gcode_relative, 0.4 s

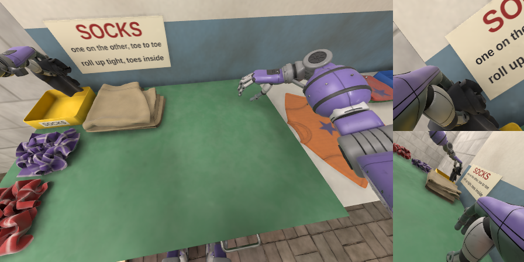R 601 -211 912, 9 36 -93, 23 90 37, 41, tips 15 19 124, 21 75 125, 4 75 125, -13 76 122. L 672 584 985, 51 7 -86, -85 -13 -51, 14, tips 18 -32 125, 20 -62 126, 4 -61 125, -13 -56 122. Base. Head 0 55. Camera 166 0 1277, 57 0 -82, 0 -100 0

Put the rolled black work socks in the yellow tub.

T2 G91 G1 X11.7 Y11.8 Z-23.8 A0.2 B-0.7 C0.1 S0.3
